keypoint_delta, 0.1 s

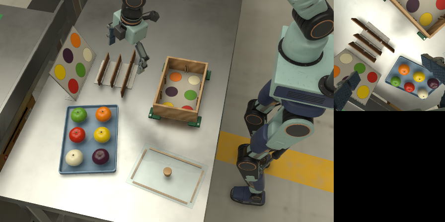R -138 959 847, -18 98 3, 68 15 -72, 138. Base. Camera 1174, 0 84 55, 100 0 0

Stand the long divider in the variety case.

R485496515495504483547498545
